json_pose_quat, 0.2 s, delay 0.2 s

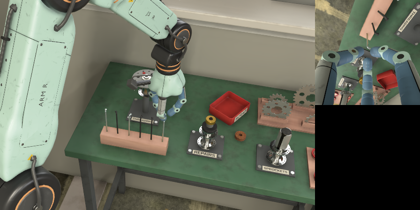R 272 -328 153, 0 0 -100, 91 -41 0, 14, tips 0 -16 146, 12 7 146, -12 7 146. Camera -463 -165 872, 72 -14 -68, -15 -99 4
{"arm": {"position": [0.272, -0.328, 0.153], "rotation": [0.001, 0.840, 0.543, -0.002], "gripper": 0.014, "thumb": [0.000, -0.016, 0.146], "index": [0.012, 0.007, 0.146], "middle": [-0.012, 0.007, 0.146]}}

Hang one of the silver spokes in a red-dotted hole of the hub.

{"arm": {"position": [0.273, -0.328, 0.142], "rotation": [0.001, 0.843, 0.538, -0.002], "gripper": 0.017, "thumb": [0.000, -0.017, 0.147], "index": [0.014, 0.008, 0.146], "middle": [-0.014, 0.008, 0.146]}}
